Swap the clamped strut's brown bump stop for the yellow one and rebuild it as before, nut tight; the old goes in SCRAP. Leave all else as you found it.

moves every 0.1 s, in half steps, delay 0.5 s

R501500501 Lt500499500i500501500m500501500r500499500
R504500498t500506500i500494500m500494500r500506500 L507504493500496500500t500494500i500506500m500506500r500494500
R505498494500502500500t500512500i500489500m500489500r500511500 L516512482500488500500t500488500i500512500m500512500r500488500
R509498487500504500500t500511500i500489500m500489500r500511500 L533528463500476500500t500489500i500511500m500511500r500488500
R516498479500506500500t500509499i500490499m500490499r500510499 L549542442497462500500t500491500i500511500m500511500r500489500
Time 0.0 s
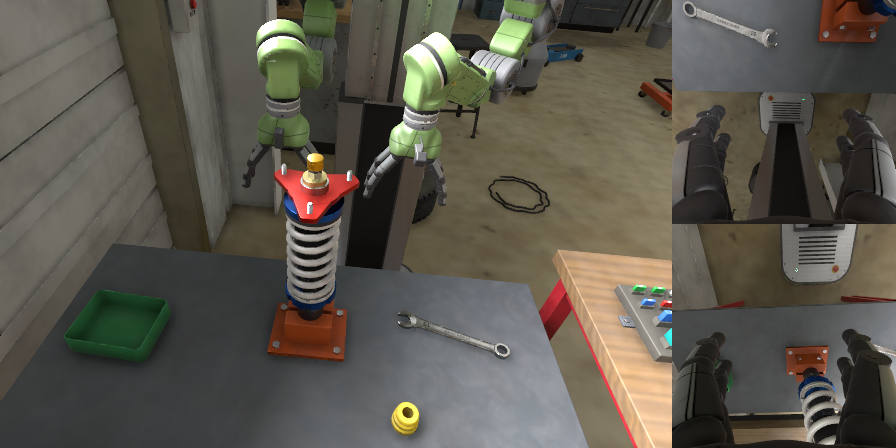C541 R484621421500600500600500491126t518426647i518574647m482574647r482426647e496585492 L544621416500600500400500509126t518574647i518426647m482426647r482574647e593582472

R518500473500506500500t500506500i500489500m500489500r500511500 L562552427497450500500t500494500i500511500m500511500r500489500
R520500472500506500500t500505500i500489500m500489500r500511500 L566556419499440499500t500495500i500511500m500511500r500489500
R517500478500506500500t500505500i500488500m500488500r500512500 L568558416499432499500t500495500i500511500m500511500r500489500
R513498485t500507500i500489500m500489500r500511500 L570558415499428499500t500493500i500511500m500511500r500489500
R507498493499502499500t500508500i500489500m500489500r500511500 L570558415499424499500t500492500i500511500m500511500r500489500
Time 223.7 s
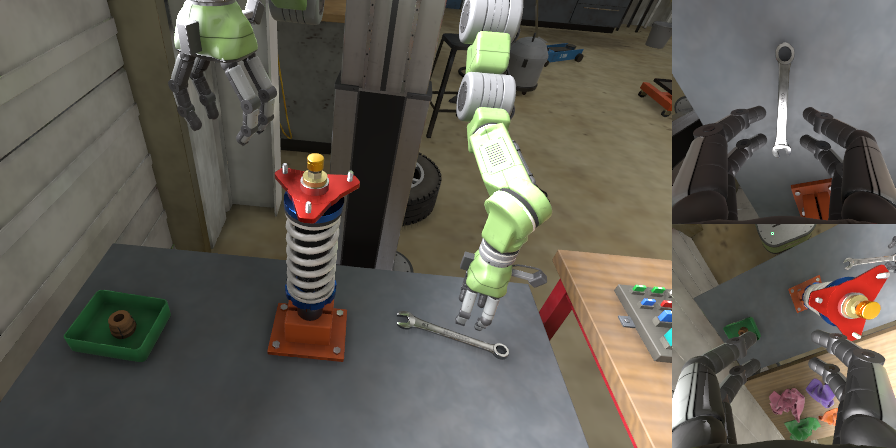C541 R468568378501600500590499456060t518462646i518538646m482538646r482462647e480531450 L578658372500600500465500406041t518528646i518472646m482472646r482528646e584584449

hold
hold
hold
hold
hold
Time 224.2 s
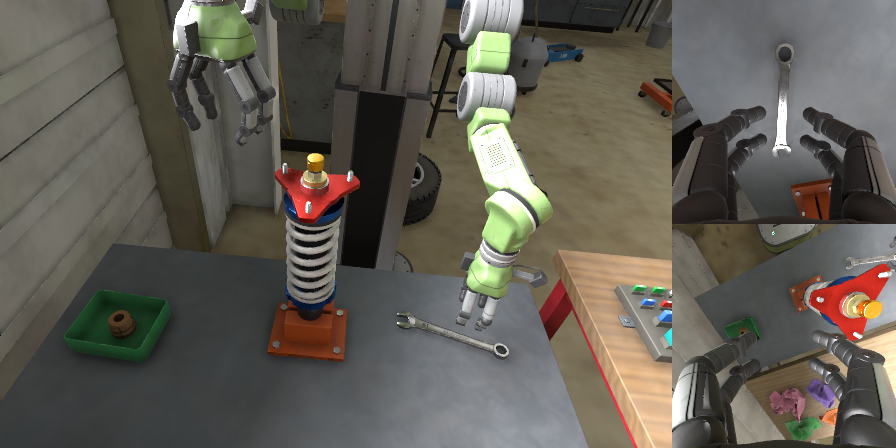C541 R469569378500600500590500456060t518462646i518538646m482538646r482462647e480531450 L578658372500600500465500406041t518528646i518472646m482472646r482528646e584584449

hold
hold
hold
hold
hold
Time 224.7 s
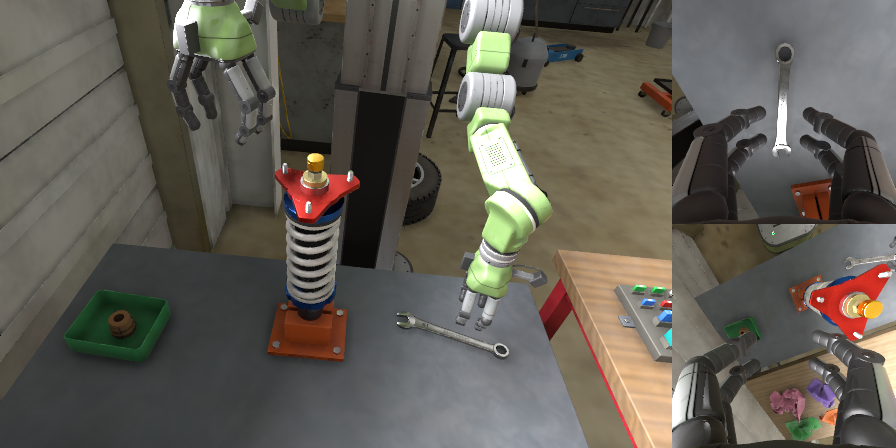C541 R469569378500600500590500456060t518462646i518538646m482538646r482462647e480531450 L578658372500600500465500406041t518528646i518472646m482472646r482528646e584584449

done
